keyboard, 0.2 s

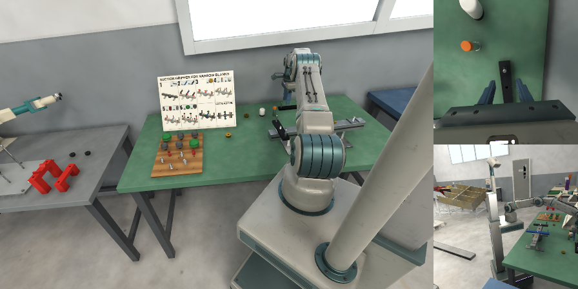R 361 590 1098, 0 100 1, -3 -1 100, 44. Base. Camera 1451, -6 63 77, 100 9 0

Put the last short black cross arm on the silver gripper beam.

> a2 f13
